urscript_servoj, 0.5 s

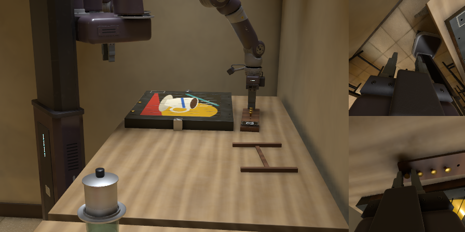R joints 6 80 22 42 0 36 39, 552 -236 33, 0 0 -100, -70 -72 0, 24. L joints 46 22 44 116 -2 -3 -44, 230 362 174, 0 0 -100, 0 -100 0, 50. Torso joints 890. Base. Camera -650 -1472 456, 54 80 -26, 83 -56 0
servoj([0.0968, 1.3935, 0.3765, 0.7402, 0.0008, 0.6306, 0.6757]) # right
rq_move(190) # right
servoj([0.7994, 0.3888, 0.7763, 2.0273, -0.0355, -0.0527, -0.7622]) # left
rq_move(121) # left
set_torso([0.890])
set_base([0.000, 0.000, 0.0000])

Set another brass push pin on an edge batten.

servoj([0.0963, 1.3930, 0.3779, 0.7412, 0.0000, 0.6285, 0.6765]) # right
rq_move(255) # right
servoj([0.7990, 0.3889, 0.7764, 2.0266, -0.0342, -0.0522, -0.7632]) # left
set_base([0.000, 0.000, 0.0001])
